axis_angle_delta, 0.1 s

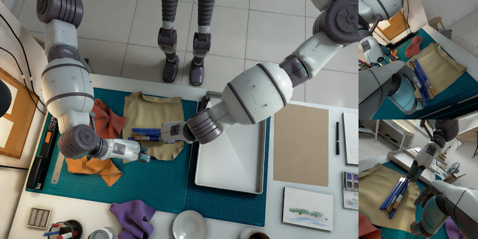R 785 -111 63, 1 0 -100, 1 100 0, 55, tips 21 20 153, 30 95 155, 6 96 155. L 698 54 61, -1 18 -98, -10 98 18, 30, tips 21 -32 153, 30 -83 155, 6 -83 154. Base. Camera 924 78 1038, -29 -3 -96, -14 99 1

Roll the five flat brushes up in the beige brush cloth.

right position: 0.0 0.1 -0.3; rotation: -0.25 0.08 0.97 0.2; gripper: 5.3; thumb: 0.0 0.1 0.0; index: 0.0 -0.1 0.0; middle: 0.0 -0.1 0.0
left position: 0.1 0.0 0.0; rotation: -0.99 -0.13 0.00 1.0; gripper: 3.5; thumb: 0.0 0.4 0.0; index: 0.0 -0.5 0.0; middle: 0.0 -0.4 0.0
base: 0.0 0.0 0.0
